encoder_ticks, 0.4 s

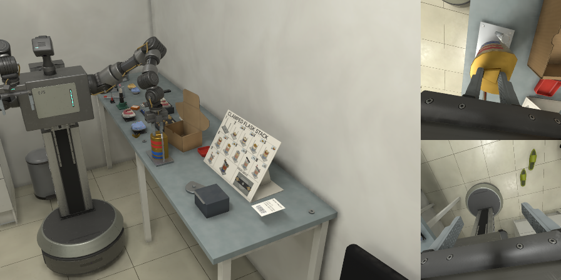R joints 142 31 -89 126 -84 53 -171, 342 -182 350, 0 0 -100, 0 -100 0, 110. L joints -38 136 26 110 -58 25 143, 473 430 151, 0 0 -100, -1 100 0, 29. Torso joints 699. Base. Camera 2198 -123 1039, -79 39 -46, 45 89 -1
3668,2395,1037,3479,1095,2647,102,110,1619,3591,2340,3297,1393,2335,3670,29,699,0,0,2048

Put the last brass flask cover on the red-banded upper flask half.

3669,2395,1037,3479,1095,2647,102,110,1619,3591,2340,3297,1393,2336,3670,44,699,0,0,2048
